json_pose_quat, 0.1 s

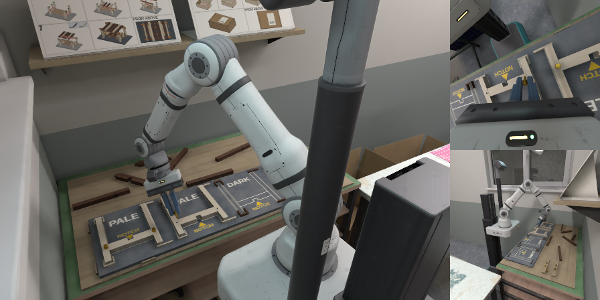R 417 210 83, -43 -9 -90, 34 91 -25, 11. Base. Camera -311 446 751, 74 -43 -51, -51 -86 -1
{"arm": {"position": [0.417, 0.210, 0.083], "rotation": [0.205, -0.195, -0.955, 0.089], "gripper": 0.011}, "base": [0.000, 0.000, 0.000]}

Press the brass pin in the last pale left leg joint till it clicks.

{"arm": {"position": [0.415, 0.212, 0.083], "rotation": [0.128, -0.231, -0.958, 0.110], "gripper": 0.000}}
